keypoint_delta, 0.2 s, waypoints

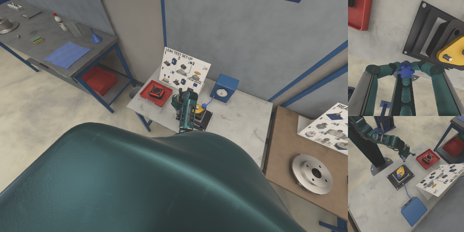R 32 749 405, 0 100 1, 79 0 -61, 24, tips 0 -20 151, 18 10 151, -18 10 151. Base. Camera 903, 0 90 43, 100 0 0

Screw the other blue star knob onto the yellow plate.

R545473507512500491487500509t500530481i464479470m536479470 B500500500
